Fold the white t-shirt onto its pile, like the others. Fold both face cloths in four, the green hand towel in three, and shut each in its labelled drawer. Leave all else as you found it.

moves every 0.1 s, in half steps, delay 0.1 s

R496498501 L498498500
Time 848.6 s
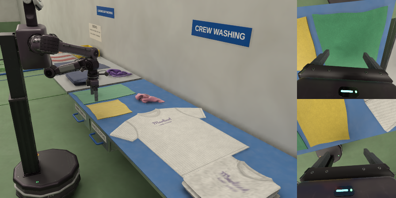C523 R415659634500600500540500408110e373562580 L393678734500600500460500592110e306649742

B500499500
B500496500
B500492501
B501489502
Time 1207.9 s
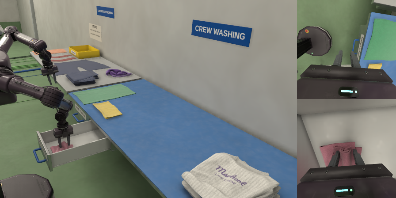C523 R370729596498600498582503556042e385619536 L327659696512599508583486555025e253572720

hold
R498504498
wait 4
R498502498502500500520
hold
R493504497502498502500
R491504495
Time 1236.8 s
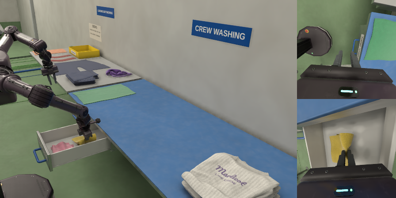C523 R405719604493589545554541427007e378611521 L327659696512599508583486554025e253572720

hold
hold
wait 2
R498498502
R497498505
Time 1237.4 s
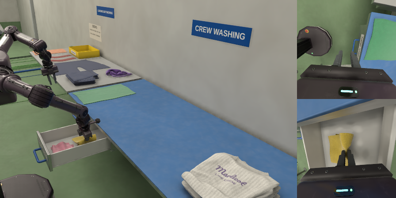C523 R405719604494589545555541427007e378611521 L327659696512599508583486554025e253572720

hold
hold
hold
R498498498500500500531
hold
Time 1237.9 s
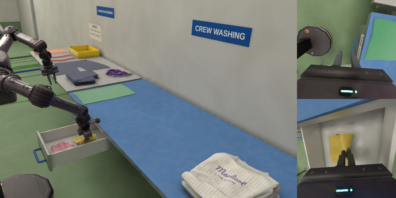C523 R405719604493589545555541427007e378611521 L327659696512599508583486555025e253572720

hold
hold
hold
hold
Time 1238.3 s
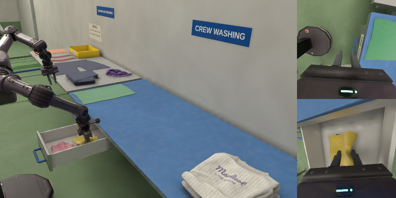C523 R405719604493589545555541427038e378611521 L327659696512599508583486554025e253572720

hold
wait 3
R501492496
R506480487
R507466481498502498500
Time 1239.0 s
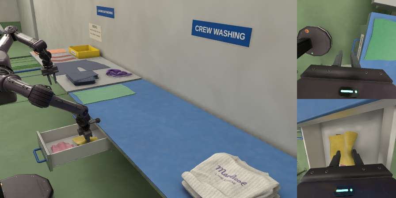C523 R406718603493589545555541427038e377610520 L327659696512599508583486555025e253572720

R504452479495502497500
R498446486491498494500
R491444495486494488500
R487442504483490485500
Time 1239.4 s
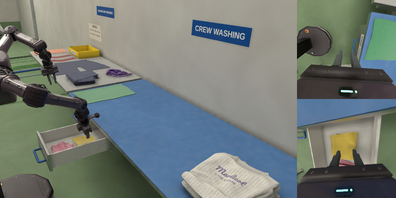C523 R406708599497592540556535425038e375608515 L327659696512599508583486554025e253572720

R483442509483490483500
R477446510481490483500
R476450512481486485500
R474454513483484485500e520476533
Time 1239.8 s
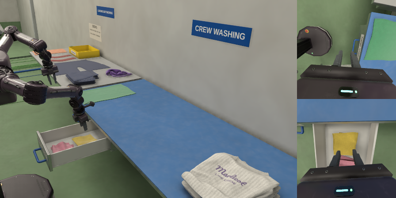C523 R402694602507596526567514427038e375604517 L327659696512599508583486555025e253572720

R470458515483484485500
R472464515484486489500
R478474512488490492500
R485484507493494495500
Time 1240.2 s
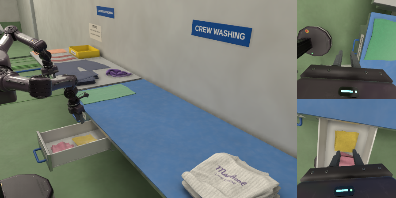C523 R396687605514598516575500434038e379599523 L327659696512599508583486555025e253571720

hold
hold
hold
hold
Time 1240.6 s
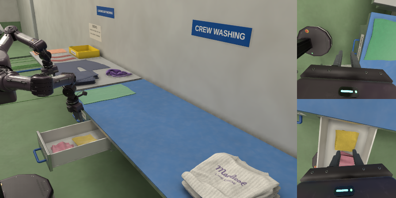C523 R396686605515598515576498435038e380599524 L327659696512599508583486554025e253571720

hold
L498500500
Re503492506
R498500498e503484508
Re504482509 L498500498e509490503
R498500500e506484509 Le509488505
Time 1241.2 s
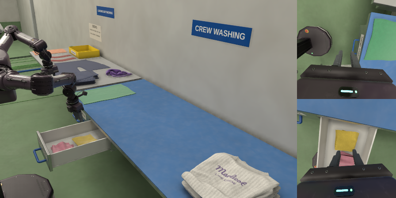C523 R396686605515598515576498435038e380596525 L327659696512599508583486555025e254570720

Re506482509 Le511484504
Re506478509 Le513480504
R498500498500500498500e506476511 Le513478506
R498500498e506474511 Le515478505
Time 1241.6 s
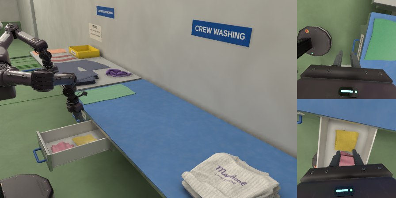C523 R396686605515598515576498435038e381591526 L327659696512599508583486554025e256566721

Re506474511 Le515478505
Re506474513 Le515478505
Re506474513 Le515478505
Re506474513 Le517478505
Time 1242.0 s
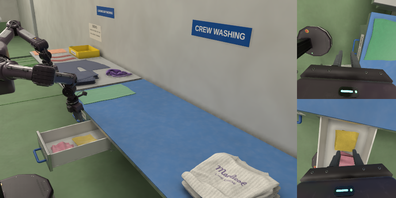C523 R396686605515598514576498435038e382587528 L327659696511599508583486555025e258562722

Re507474515 Le517476505
Re507472515 Le517476505
Re507472517 Le519476505
Re507472517 Le519476503
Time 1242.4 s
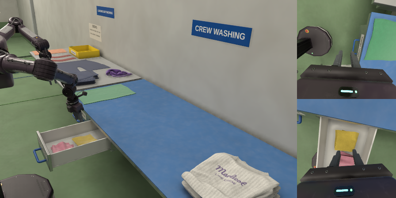C523 R396686605515598514576498435038e384579531 L327659696511599508583486555025e262555723

Re507474517 Le517478503
Re505476515 Le517480503
Re505478515 Le516482501
Re504482513 Le514484501
